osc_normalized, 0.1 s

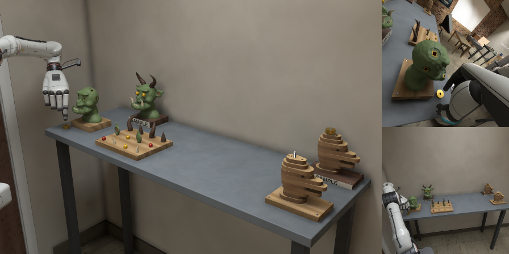R 604 -76 922, -1 0 -100, -80 -60 1, 26, tips 21 34 177, 22 99 178, 9 62 105, -14 57 94, -30 55 84. Base. Camera -921 -1177 1513, 89 30 -35, 31 -95 -1

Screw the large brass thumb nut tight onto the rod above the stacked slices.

[-0.040, -0.030, -0.057, 0.000, 0.000, 0.000, 0.62, 0.000, 0.000, 0.000, 0.000, 0.000, 0.000, 0.000, 0.000, 0.000, 0.000, 0.000, 0.000, 0.000, 0.000, 0.000, 0.000, 0.000, 0.000]
